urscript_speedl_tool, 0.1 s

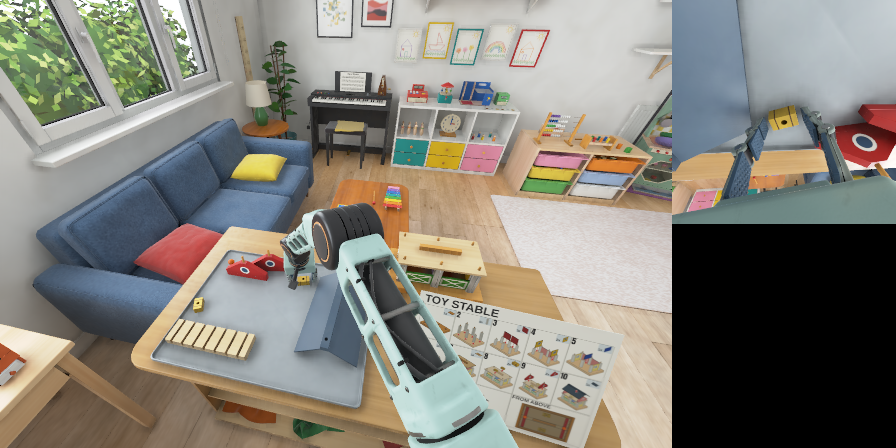R -120 776 635, -3 94 33, -99 0 -11, 60. Base. Camera 810, 0 63 77, 100 0 0

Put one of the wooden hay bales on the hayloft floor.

speedl(in_tool([0.000, 0.000, 0.000, 0.00, 0.00, 0.00]), a=5)
rq_move(191)
set_base([0.000, 0.000, 0.00])
